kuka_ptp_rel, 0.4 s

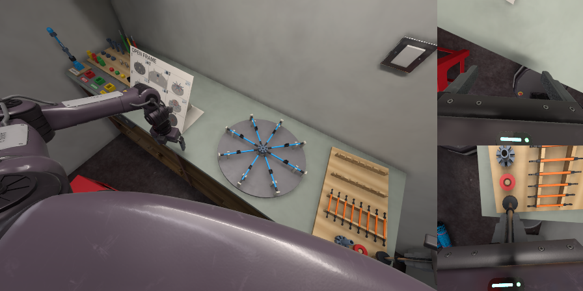R joints 75 117 -100 115 -66 -4 -171, 218 -523 918, 0 0 -100, 98 -19 0, 9. L joints 59 62 -82 93 -70 -15 118, 435 332 829, 0 0 -100, 0 -100 0, 110. Torso joints 789. Base. Camera 118 17 1484, 49 13 -86, 26 -96 0

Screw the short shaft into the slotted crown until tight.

R: PTP_REL {A1 3.36, A2 -12.94, A3 1.95, A4 7.25, A5 -6.04, A6 -4.07, A7 6.38}
R: GRIP(0.0)
L: PTP_REL {A1 -0.09, A2 -0.03, A3 -0.04, A4 -0.07, A5 0.14, A6 -0.03, A7 -0.07}
SET_torso({t1 1.0})
